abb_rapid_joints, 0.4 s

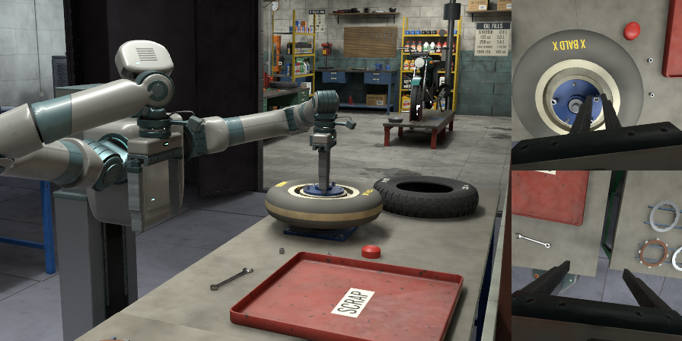R joints 157 76 -129 122 -64 105 -136, 392 -447 1011, 0 0 -100, 0 -100 0, 128. L joints 96 61 -77 119 -78 105 -117, 498 338 924, 0 0 -100, 8 -100 0, 22. Torso joints 542. Base. Camera 1064 -1474 1354, -40 90 -20, 91 40 0
T_ROB_R: MoveAbsJ [156.8,76.1,-128.6,121.9,-63.7,105.4,-135.8], vmax, fine, tool0;
T_ROB_R: g_MoveTo 128.0;
T_ROB_L: MoveAbsJ [96.5,61.4,-76.9,118.7,-78.3,104.7,-116.5], vmax, fine, tool0;
T_ROB_L: g_MoveTo 22.2;
Set_torso [542.4];
Set_base [0.0,0.0,0.0];

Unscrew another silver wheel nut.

T_ROB_L: MoveAbsJ [95.1,61.7,-76.9,119.2,-79.5,103.9,-120.8], vmax, fine, tool0;
Set_base [-0.1,0.1,0.0];
